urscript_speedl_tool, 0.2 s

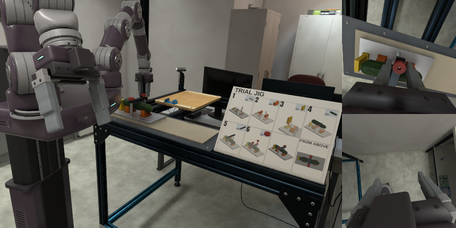R -148 150 408, 30 88 -36, -50 -18 -85, 94. L -142 349 1433, 1 100 1, 88 -1 -48, 38. Base. Camera 477, 1 31 95, 100 -4 0

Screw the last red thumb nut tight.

speedl(in_tool([0.000, 0.000, 0.000, 0.00, 0.00, 0.00]), a=5) # right
rq_move(0) # right
speedl(in_tool([0.000, 0.000, 0.000, -0.01, -0.01, -0.03]), a=5) # left
rq_move(152) # left
set_base([0.000, 0.000, 0.00])
